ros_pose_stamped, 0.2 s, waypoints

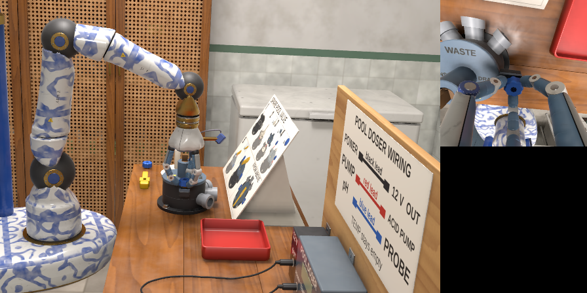R 387 -80 946, 0 1 -100, -65 -76 0, 25, tips 0 -20 146, 17 10 146, -18 10 146. Camera -85 -1486 1507, 36 89 -30, 93 -36 6
pose: {position: {x: 0.3872, y: -0.0804, z: 0.9458}, orientation: {x: -0.938, y: 0.347, z: 0.003, w: 0.002}}
gripper: {position: 0.0249}
thumb: {thumb_x: 0.0000, thumb_y: -0.0204, thumb_z: 0.1460}
index: {index_x: 0.0174, index_y: 0.0103, index_z: 0.1463}
middle: {middle_x: -0.0184, middle_y: 0.0095, middle_z: 0.1463}

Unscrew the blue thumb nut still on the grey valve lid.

pose: {position: {x: 0.3874, y: -0.0807, z: 0.9461}, orientation: {x: -0.993, y: 0.116, z: 0.002, w: 0.004}}
gripper: {position: 0.0097}
thumb: {thumb_x: 0.0000, thumb_y: -0.0085, thumb_z: 0.1409}
index: {index_x: 0.0025, index_y: 0.0008, index_z: 0.1383}
middle: {middle_x: -0.0009, middle_y: 0.0016, middle_z: 0.1383}
